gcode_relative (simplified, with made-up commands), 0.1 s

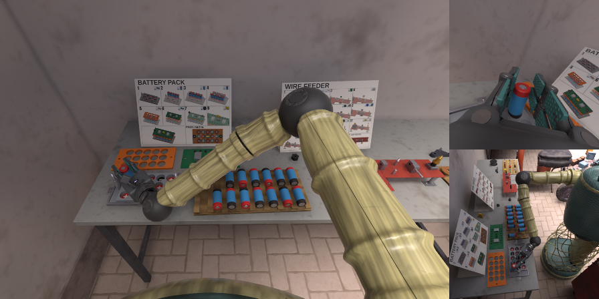R 547 478 99, 54 84 -5, 84 -53 12, 31. Base. Camera 131 18 667, 71 16 -69, 21 -98 0

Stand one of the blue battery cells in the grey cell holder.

G91 G1 X2.7 Y-1.3 Z-1.2 A0.8 B1.4 C0.2 S19.3
